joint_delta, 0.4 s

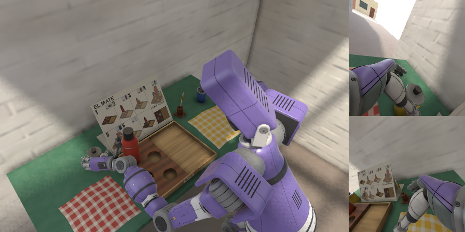R joints 26 48 28 74 96 -74 0, 469 -461 173, 19 79 -58, 97 -24 0, 96, tips 15 -13 123, 21 106 124, 4 106 126, -12 106 122. L joints 51 17 -19 81 -13 -47 110, 705 213 139, 76 -41 -50, -48 -88 0, 96, tips 15 11 123, 21 -105 124, 4 -105 125, -13 -106 122. Torso joints 464. Base. Camera -73 646 1154, 43 -59 -68, -81 -59 0

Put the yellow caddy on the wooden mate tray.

R500500500499500500499500t500500500i500500500m500500500 L556441489317415603564500t500500500i500501500m500500500 B500500500
